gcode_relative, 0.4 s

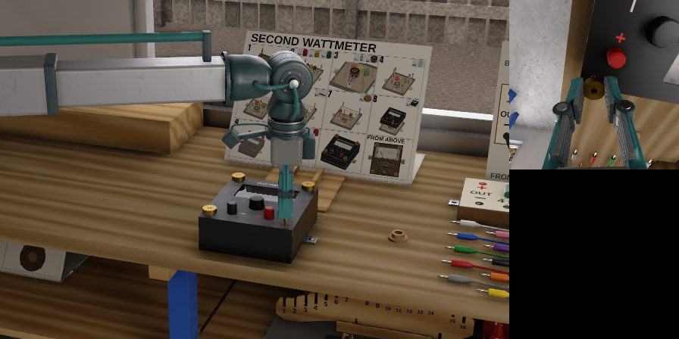R 912 372 102, 0 0 -100, -19 98 0, 22. Base. Camera 1167 -916 702, -22 90 -38, 97 24 1

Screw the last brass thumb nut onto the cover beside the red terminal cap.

G91 G1 X0.5 Y-1.4 Z-6.6 A0.0 B0.0 C0.0 S12.7
